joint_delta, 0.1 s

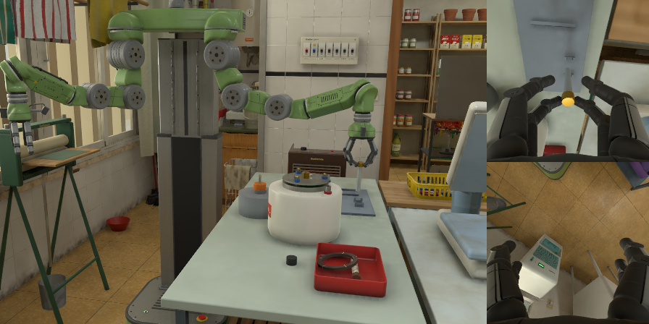R joints 23 -1 83 33 64 -153 0, 506 -374 229, 0 0 -100, 76 66 0, 126, tips 19 -85 140, 18 85 140, -18 85 140, -18 -85 140. L joints 81 22 45 41 128 138 -40, 169 729 166, 1 1 -100, -5 100 1, 40, tips 18 28 147, 18 -28 147, -18 -15 144, -18 17 144. Torso joints 756. Base. Camera 1772 606 503, -96 -18 -21, -19 98 1

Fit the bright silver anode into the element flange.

R500501499500500500500500t500500500i500500500m500500500r500500501 L469483550514458575561499i500500500m500508497r500492497 B500500500
